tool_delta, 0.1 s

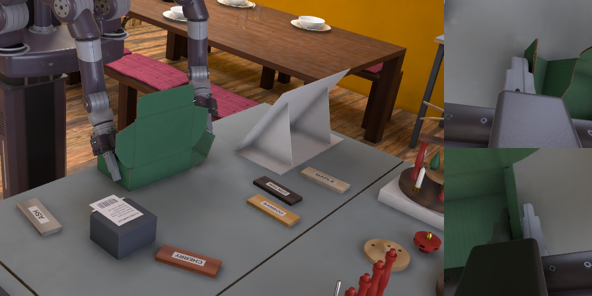R -197 814 1369, 41 78 -48, -69 -8 -72, 15. L 45 776 1615, 24 67 -71, -62 -45 -64, 0. Base. Camera 845, 5 45 89, 99 -12 0

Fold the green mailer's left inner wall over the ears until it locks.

R497501503498502499495 L499530501495500495520 B500500500
